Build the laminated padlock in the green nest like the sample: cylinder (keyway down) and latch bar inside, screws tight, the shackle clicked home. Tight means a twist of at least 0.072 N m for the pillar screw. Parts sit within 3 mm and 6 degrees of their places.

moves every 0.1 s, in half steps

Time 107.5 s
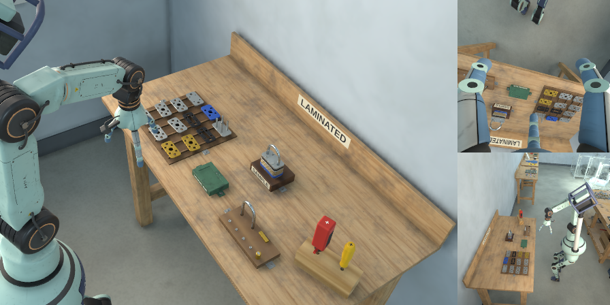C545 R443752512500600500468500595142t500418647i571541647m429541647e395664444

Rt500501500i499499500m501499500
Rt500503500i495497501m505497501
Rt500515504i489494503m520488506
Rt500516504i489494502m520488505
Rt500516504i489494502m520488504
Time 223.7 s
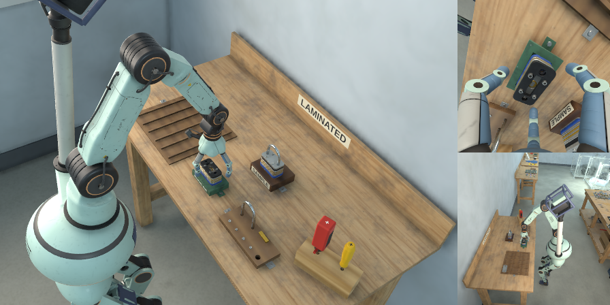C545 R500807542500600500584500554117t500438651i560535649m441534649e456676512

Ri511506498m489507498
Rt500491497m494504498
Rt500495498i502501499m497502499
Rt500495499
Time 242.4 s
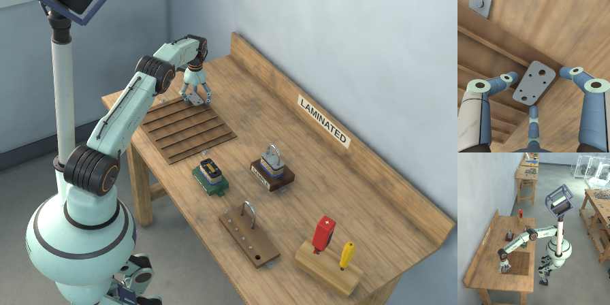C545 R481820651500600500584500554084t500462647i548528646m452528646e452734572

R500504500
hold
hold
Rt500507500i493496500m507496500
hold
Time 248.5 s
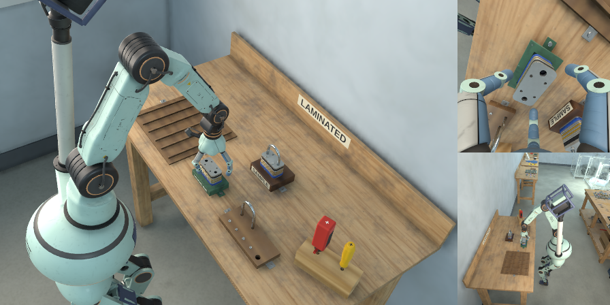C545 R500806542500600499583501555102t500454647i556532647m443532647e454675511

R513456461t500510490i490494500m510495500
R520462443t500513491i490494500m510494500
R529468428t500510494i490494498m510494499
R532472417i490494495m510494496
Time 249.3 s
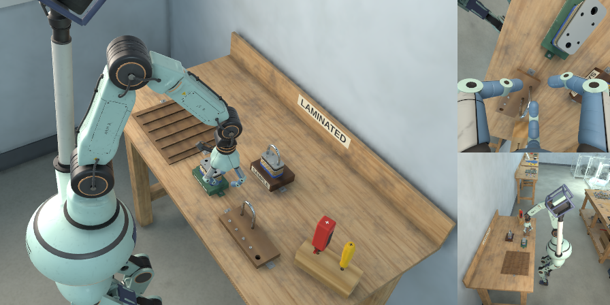C545 R510792513499600500583500555047t500473632i529517636m471517636e449670498

R528526426t500488509i491495498m509495498
R522546442i490494499m511494499
R516558460t500500498i497498498m503498498
R510562475t500508492i497498500m503498500
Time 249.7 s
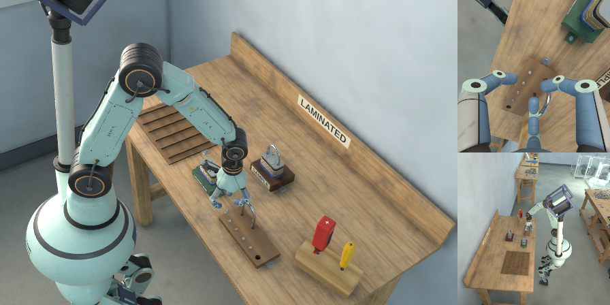C545 R516801498500600500584501554037t500462640i518510632m482510632e457674495

R504562484t500516492i498499500m503498500
R504558491t500513496
R503554495t500507498m502499500
R501546498t500504500
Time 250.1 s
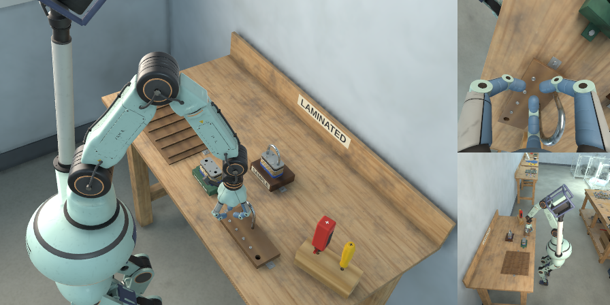C545 R517813495500600499584501554023t500478633i516509632m485509632e467679495

R500526500t500504500
hold
Rt500501498i496498498m504498498
Rt500500499i500500501m501500500
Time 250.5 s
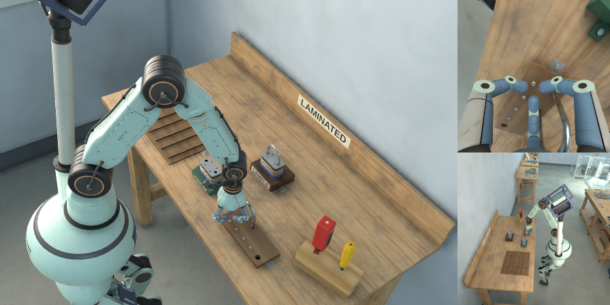C545 R517817495500600499584501554020t500481632i515509632m485509632e469681496

Rt500502499i497498498m503498498
Rt500505498i495497497m505497497
Rt500501501i501501501m498501501
hold
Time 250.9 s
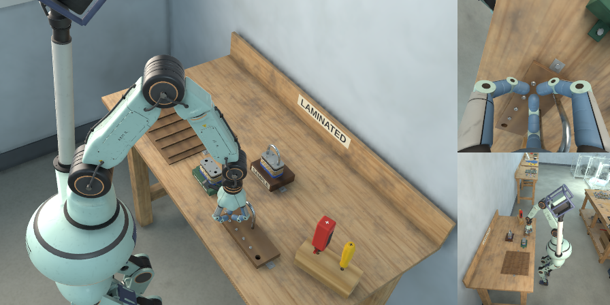C545 R517817495500600499584501554012t500484631i512507630m489506630e469681496

R500502500
R499514498i502501501
R499526498
R502524499502500499500
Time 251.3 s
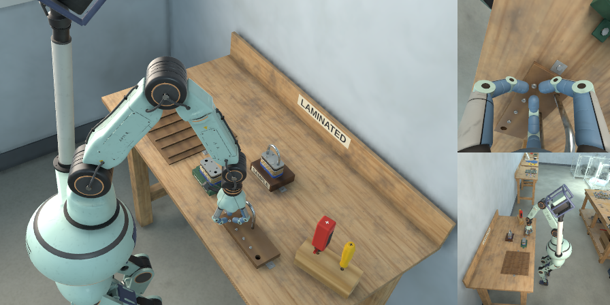C545 R517820495500600499584501554019t500483632i515509633m485509632e471682496

R500516500
R500508500
hold
hold
Rt500505500i496498500m504498500
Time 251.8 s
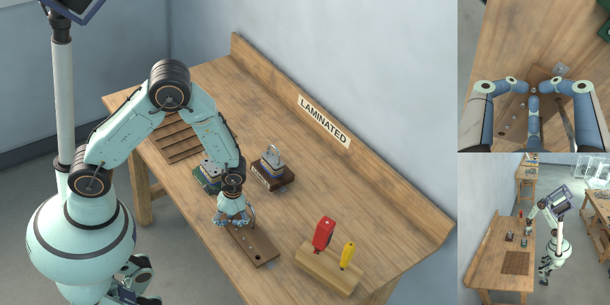C545 R517822495500600500584500554019t500482632i515509633m485509632e473684495

hold
Rt500505500i496498500m504497500
Rt500504500i496498500m504497500
Rt500501499i498499499m502499499
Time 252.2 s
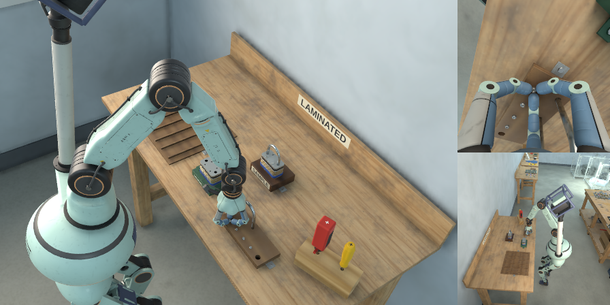C545 R517822495500600500584500554009t500488632i511506632m489506633e473684495

Rt500503498i495497497m505498497
Rt500505497i493496495m507496495
hold
Rt500502499i496498498m503498498
Rt500503498i496497497m504497497
Ri495497497m505497497
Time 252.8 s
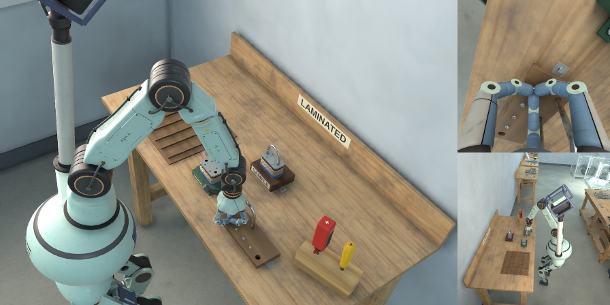C545 R517822495500600500584500554004t500490631i508505631m491505631e473683495

Rm506497496
hold
R500500500
R500490500
R500476500
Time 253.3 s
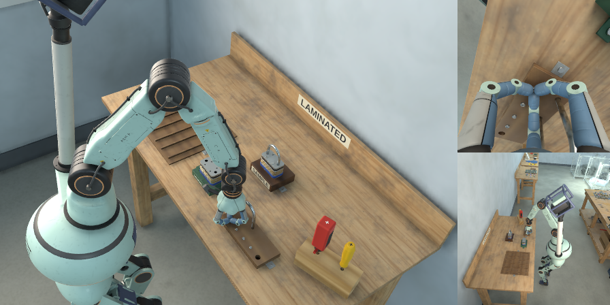C545 R517821495500600500584500554004t500490631i509505631m492505631e472683495

R500468500
R498464501
R499460504
R496454509
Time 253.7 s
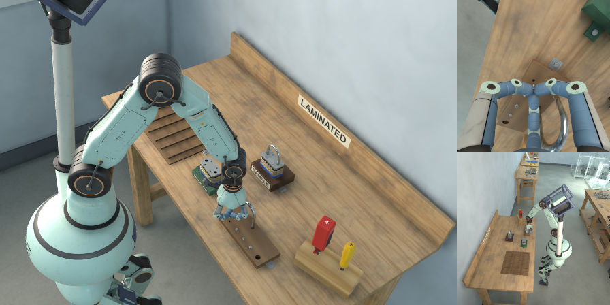C545 R517813495500600500584500554004t500490631i509505631m492505631e466679495

R493448520
R489448536
R480462563
R471478586
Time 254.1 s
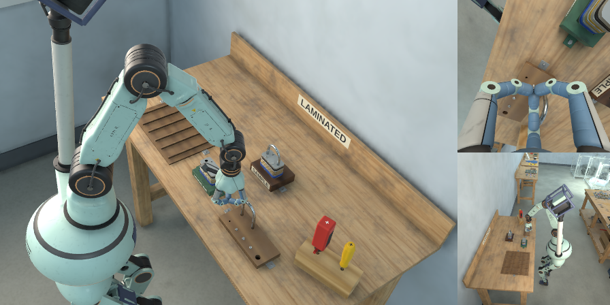C545 R514803503501600500584500554004t500490631i509505631m492505631e457674497

R468488597t500504498i494497496m505497497
R466490600
R466492600
R466494600
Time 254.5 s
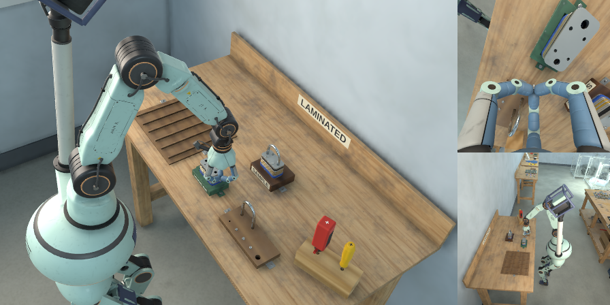C545 R507800525501600499584500554004t500490632i508505632m492505631e453673503

R466494600
R469496593
R476508573t500503498i495497496m504498497
R486520547
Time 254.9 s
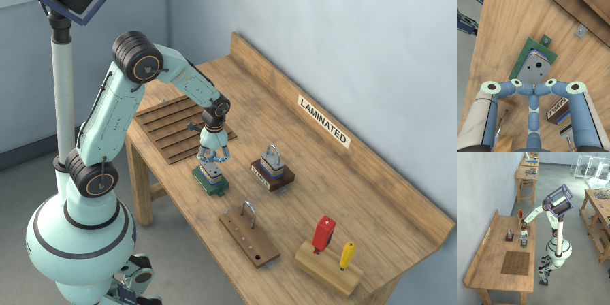C545 R501800544501600499584500554004t500490632i508505632m492505631e452674510

R494516524
hold
hold
hold
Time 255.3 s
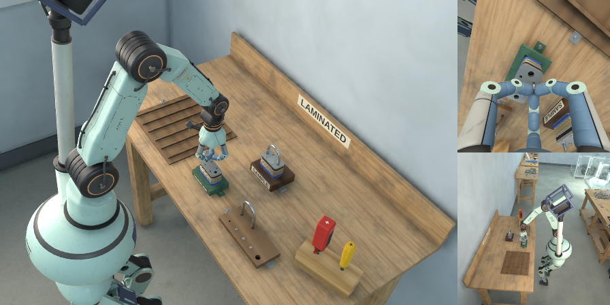C545 R500802547500600500584500554004t500490632i508505632m492505631e454675512

R500500500
hold
hold
R498504501
R498508501501500502500
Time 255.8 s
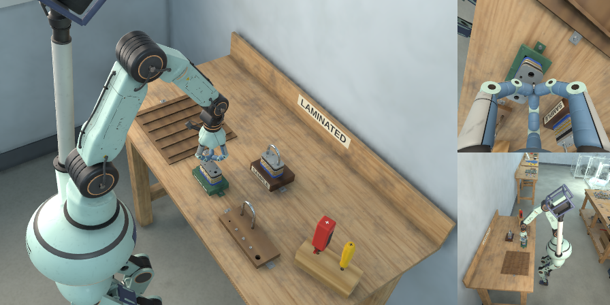C545 R500803547500600500584500554004t500490632i508505632m492505631e454675512

R498508501
R500506500
R500504500
R502504499
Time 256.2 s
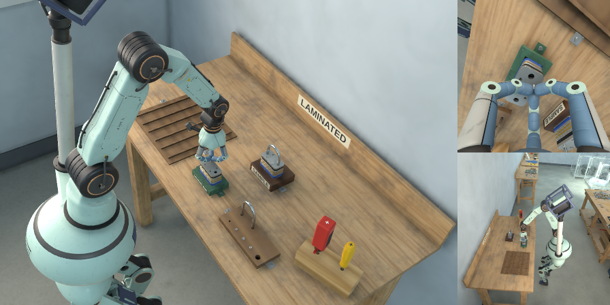C545 R500804547499600500584500554004t500490632i508505632m492505631e455676513

hold
R502502499
R500504500
hold
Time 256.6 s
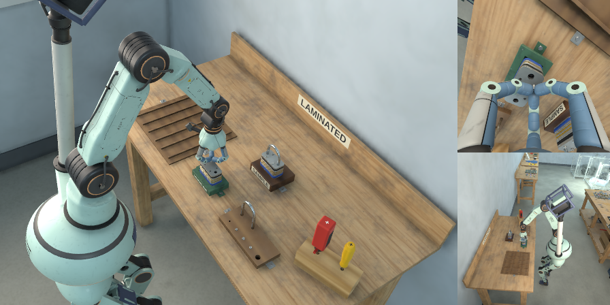C545 R500805547499600500584500554004t500490632i508505632m492505631e455676513

hold
hold
R500506500
R500510500
hold
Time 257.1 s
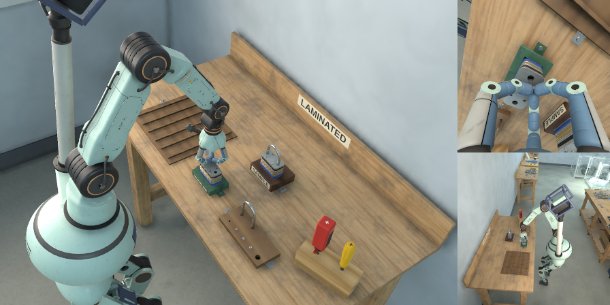C545 R500806547499600500584500554004t500490632i508505632m492505631e456676513

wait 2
Rt500501499i497499498m502499499
Rt500499500i500499500m500499500
Rt500498500i502501500m498501500
Rt500495500i504502500m496502500
Rt500494500i506504500m494504500
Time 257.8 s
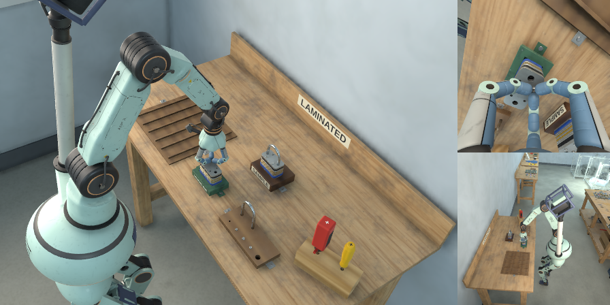C545 R500806547499600500584500554009t500487632i511506632m490506631e456676513

Rt500495501i505503501m495503501
Rt500497501
Rm498501501
Rt500499500
hold
R502492493
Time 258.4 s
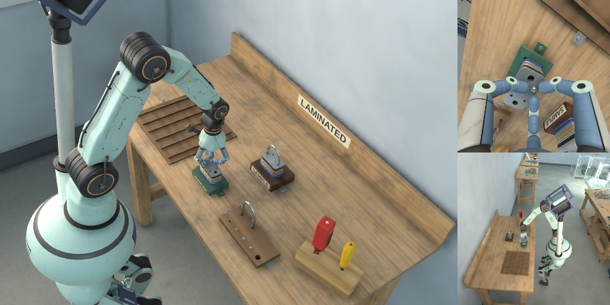C545 R500806547500600500584500554018t500483632i515508632m485509632e456676513

R506476484
R513470463
R521476441
R531484421
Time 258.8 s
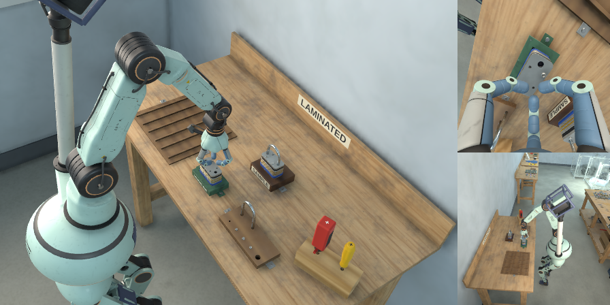C545 R503801540500600500584500554018t500483632i515509632m485509632e453674508

R535488412
R537490405
R538492401
R537492399
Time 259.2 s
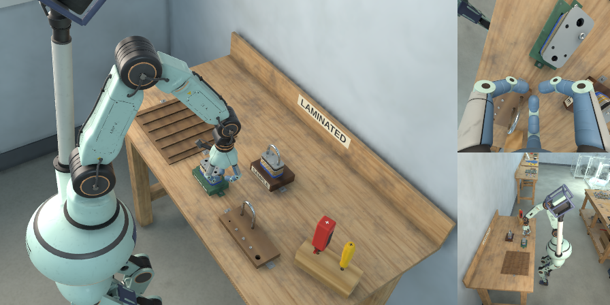C545 R510799519499600501584500554018t500483632i515509632m485509632e453673501

R538490401
R538496403
R536508410
R531524421
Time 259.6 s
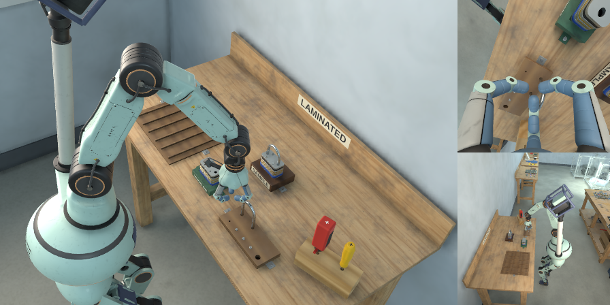C545 R518798498499600501584500554018t500483632i515509632m485509632e457674495

R524542436
R519554454498500499500
R511560470
R506558484
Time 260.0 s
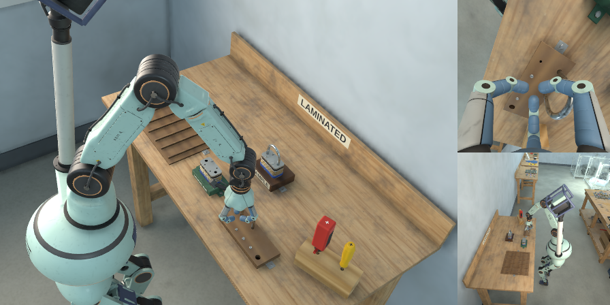C545 R522809487499600500584500554019t500483632i515509632m485509632e467679492

R502552493
R501538498
R499518498
hold
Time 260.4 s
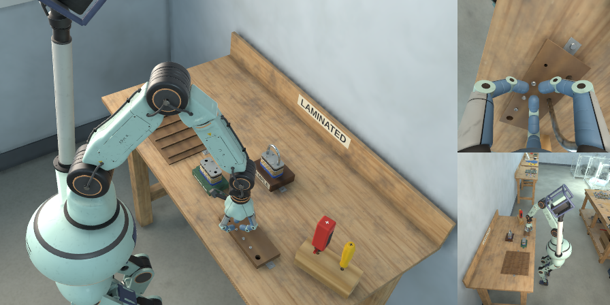C545 R522817486499600500584501554019t500483632i515509632m485509632e472683491

hold
hold
hold
R500514500
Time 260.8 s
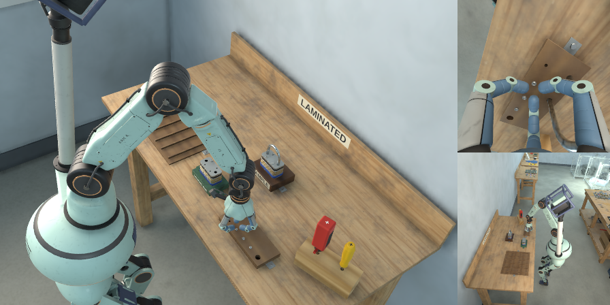C545 R522817486500600500584500554019t500483632i515509632m485509632e472683491

R500526500
R501524502500502500500
R502516501
R500508500
